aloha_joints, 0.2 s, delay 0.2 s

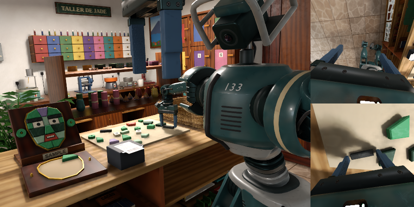R joints 89 136 -102 75 -86 78 -98, -38 -726 33, 0 0 -100, 60 -80 0, 79. L joints -28 141 58 82 134 -109 37, 409 252 423, 0 0 -100, 0 -100 0, 110. Torso joints 377. Base. Camera 528 572 438, -35 -92 -19, -93 36 -5
[-0.482, 2.468, 1.017, 1.427, 2.333, -1.899, 0.646, 1.00, 1.554, 2.373, -1.776, 1.306, -1.505, 1.368, -1.716, 0.72, 0.377, 0.000, 0.000, 0.000]

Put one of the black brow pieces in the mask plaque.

[-0.481, 2.468, 1.017, 1.428, 2.333, -1.899, 0.646, 1.00, 1.553, 2.373, -1.776, 1.306, -1.503, 1.367, -1.720, 0.36, 0.377, 0.000, 0.000, 0.000]
